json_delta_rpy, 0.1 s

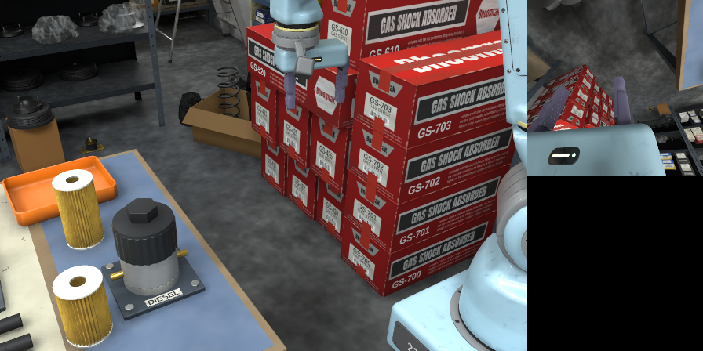R 183 -370 197, 0 0 -100, 97 -22 0, 72. Base. Camera 602 270 524, -42 -74 -52, -87 50 0

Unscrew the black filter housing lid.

{"arm": {"position": {"x": 14.9, "y": 3.6, "z": 0.1}, "rotation": {"roll": 0.0, "pitch": 0.0, "yaw": -8.7}}}
